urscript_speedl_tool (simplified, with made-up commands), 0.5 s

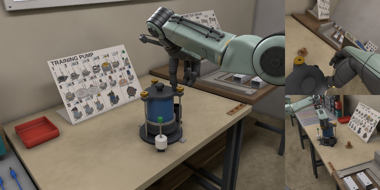R 129 314 796, 0 100 0, 75 0 66, 43, tips 24 22 149, 31 84 150, 8 85 150, -13 49 79. Base. Camera 516, -2 40 91, 100 6 0

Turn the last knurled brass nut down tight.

speedl(in_tool([-0.049, 0.002, -0.001, 0.00, 0.00, 0.00]), a=5)
rq_move(181)
set_thumb([-0.009, 0.004, 0.000])
set_index([0.000, 0.000, 0.000])
set_middle([0.000, 0.000, 0.000])
set_ring([0.000, 0.000, 0.000])
set_base([0.000, 0.000, -0.002])
